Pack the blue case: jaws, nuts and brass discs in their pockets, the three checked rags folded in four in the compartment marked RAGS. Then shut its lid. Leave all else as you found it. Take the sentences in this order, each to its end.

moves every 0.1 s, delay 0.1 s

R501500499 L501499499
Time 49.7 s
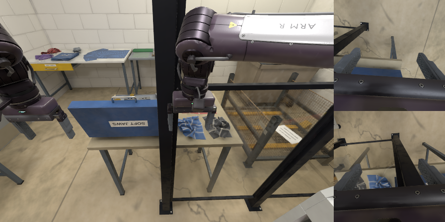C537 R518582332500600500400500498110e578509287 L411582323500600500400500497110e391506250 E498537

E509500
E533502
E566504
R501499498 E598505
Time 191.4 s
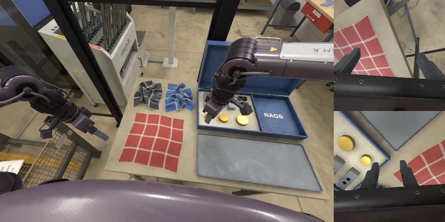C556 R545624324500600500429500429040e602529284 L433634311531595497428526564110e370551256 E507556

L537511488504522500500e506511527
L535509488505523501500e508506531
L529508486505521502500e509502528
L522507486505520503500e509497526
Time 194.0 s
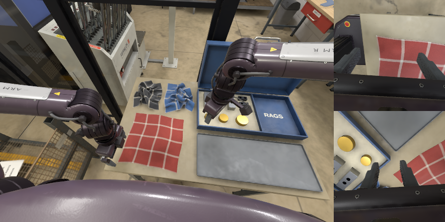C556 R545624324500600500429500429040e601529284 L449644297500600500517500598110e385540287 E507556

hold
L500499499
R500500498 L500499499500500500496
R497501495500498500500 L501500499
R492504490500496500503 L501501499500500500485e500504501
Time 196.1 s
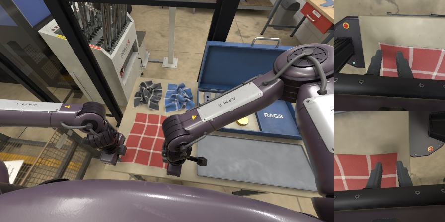C556 R507657284501600500482500402027e567549303 L449658294500600500518500598026e384554286 E507556

R501509499 L501506499
R500505499 L501503499
L500501499
R501500499
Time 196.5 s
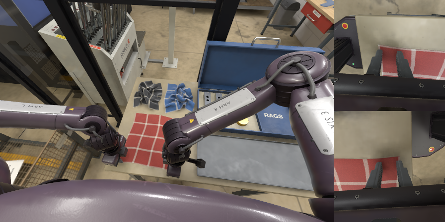C556 R507660284500600500482500402027e566551303 L449660294500600500518500598026e384555287 E507556

hold
hold
hold
R501500499 L501500499
hold
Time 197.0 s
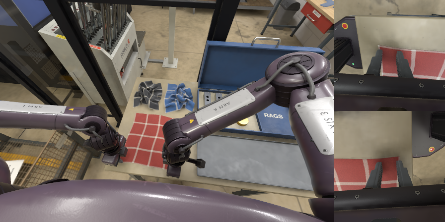C556 R507660284500600500482500402027e566551303 L449660294500600500518500598026e384555287 E507556

L501501499
R501501499
L501500499
R501501499 L501500499
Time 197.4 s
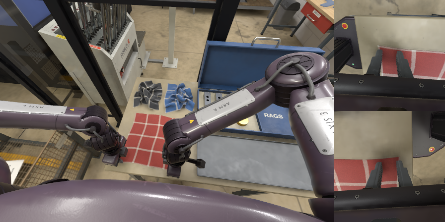C556 R507661284500600500482500402027e566552303 L449661294500600500518500598026e384555287 E507556

L501501499
R500501499
L500500499
R501500499500500500473 L500500499500500500490
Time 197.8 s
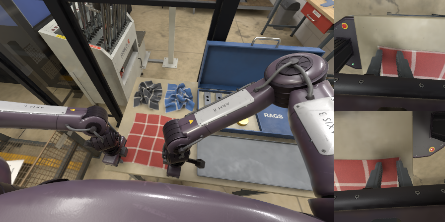C556 R507661284500600500482500402027e566552303 L449661294500600500518500598026e384555287 E507556

L501500499500500500490
R501500499 L501500499500500500490
hold
L500500499500500500492
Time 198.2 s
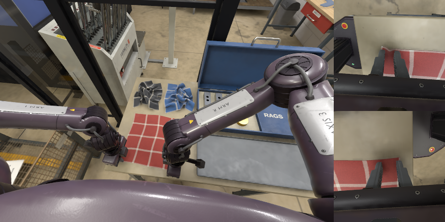C556 R507662284500600500482500402011e566552303 L449662294500600500518500598017e384556287 E507556

L500500499500500500492
L500500499500500500495
R501500499
hold
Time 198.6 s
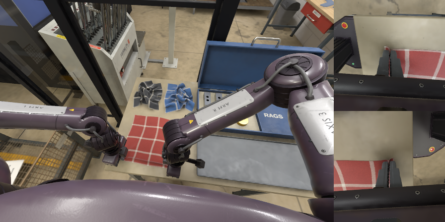C556 R507662284500600500482500402002e566552303 L449661294501600500518500598002e384555287 E507556

hold
L500499499
hold
L500500499
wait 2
R501499500 L500498500
R502496502 L501495502
R503492506501500500500 L502491506500499501500
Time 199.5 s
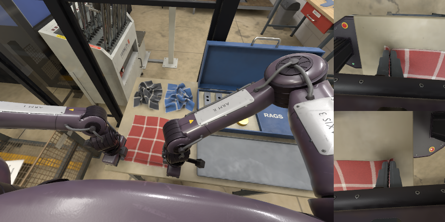C556 R507661285500600500482500402002e567552303 L449661295501600500518500598002e384555286 E507556

R503488508 L502488509
R503485511 L503485511
R503483513500499500500 L503482513
R504481514 L503482514500500501500
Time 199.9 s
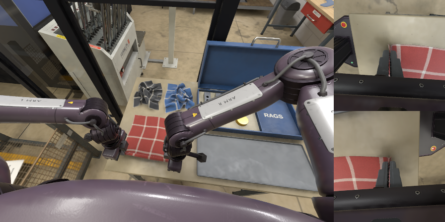C556 R508655290500600500483500402002e570547302 L450654300500600500518500598002e385552288 E507556

R504481515499500501500 L504482515
R504482515 L504482515499500501500
R504482515499500500500 L504481516498500501500
R504482516498500500500 L504482516
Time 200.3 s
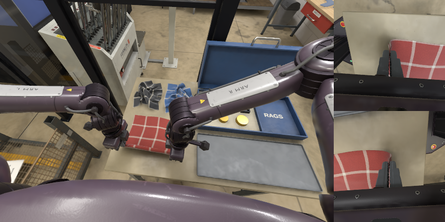C556 R510647297499600499483499402002e574541300 L451646307499600498518502598002e387549290 E507556

R504482516e506485496 L504482515499500500500
R505483516499500500500 L504483516498500500500e508489508
R505484516498500500500 L504484516498500501500e511484511
R505487518498500500500 L504487518498500501500e514484512
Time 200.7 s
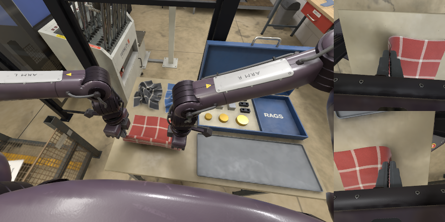C556 R511639304499600496483496402002e577535299 L453639315499600496517505598002e390544293 E507556

R505492520497500500500 L505492520498500501500e515489513
R505499520495500501500 L505499520496500501500e519492516
R504506519494500502500 L504506520493500501500e524491519
R504512518494500502500 L504511518493500501500
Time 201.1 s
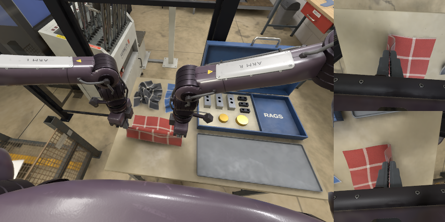C556 R513638313497599489483488402002e577535299 L454638324498599488517512598002e397539300 E507556

R505514516494500501500 L504513517494500502500
R504515515494500501500 L503515515494500502500
R504515515494500501500 L503515514494500501500
R504515515494500501500 L503515514494500501500
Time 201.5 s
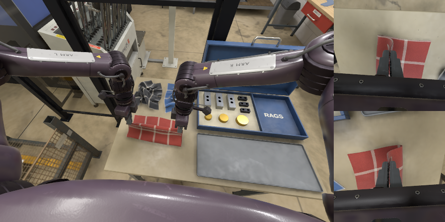C556 R514645321495598479483478404002e573541300 L456645331496598478517522596002e407542306 E507556

R504515515494500501500 L503515515495500502500
R504515515494500501500 L504515515495500502500
R504515514494500501500 L503514515494500501500
R504513513495500501500 L503513514495500501500
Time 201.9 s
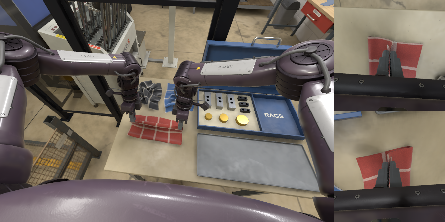C556 R515652328494595469484469406002e565547302 L457652338494595469516531593002e419547312 E507556

R504512512496500501500 L503512512496500501500
R503510510496500501500 L502510509496500501500
R502508507497500501500 L501507507497500501500
R502505504498500500500 L502505505498500501500
